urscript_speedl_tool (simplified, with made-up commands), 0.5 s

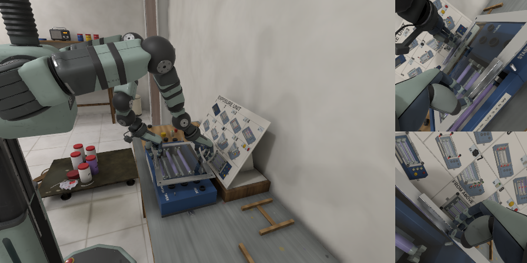R 42 450 733, 0 100 0, 96 -1 27, 7, tips 13 25 104, 19 44 105, 2 47 106, -10 46 101. L -160 453 734, 1 100 0, -96 1 -28, 1, tips 13 -29 104, 14 -47 105, 5 -37 54, -8 -36 47. Base. Camera 1376, 2 42 91, 100 -4 0

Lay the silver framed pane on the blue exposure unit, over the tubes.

right: speedl(in_tool([0.000, 0.000, 0.000, 0.00, 0.00, 0.00]), a=5)
right: rq_move(255)
right: set_thumb([0.000, 0.000, 0.000])
right: set_index([0.000, 0.000, 0.000])
right: set_middle([0.000, 0.000, 0.000])
right: set_ring([0.000, 0.000, 0.000])
left: speedl(in_tool([0.000, 0.000, 0.000, 0.00, 0.00, 0.00]), a=5)
left: rq_move(254)
left: set_thumb([0.000, 0.000, 0.000])
left: set_index([0.000, 0.000, 0.000])
left: set_middle([0.000, 0.000, 0.000])
left: set_ring([0.000, 0.000, 0.000])
set_base([-0.005, 0.095, 0.149])
